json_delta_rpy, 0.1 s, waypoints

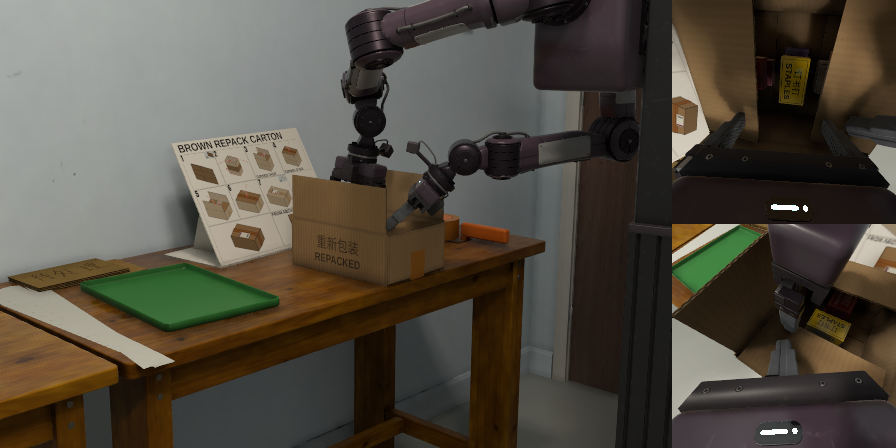R 430 101 116, 65 33 -69, 45 -90 -1, 0. L 527 96 122, 14 10 -99, -98 17 -12, 110. Base. Camera -504 1735 520, 54 -82 -21, -84 -55 0

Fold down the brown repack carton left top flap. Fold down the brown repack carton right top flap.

{"right": {"position": {"x": -2.8, "y": -0.2, "z": -3.4}, "rotation": {"roll": -0.4, "pitch": -0.4, "yaw": -0.7}}, "left": {"position": {"x": -2.9, "y": 0.8, "z": -10.7}, "rotation": {"roll": 0.2, "pitch": 1.2, "yaw": 0.0}}, "base": {"forward": -0.5, "left": -0.2, "turn_left": 0.1}}
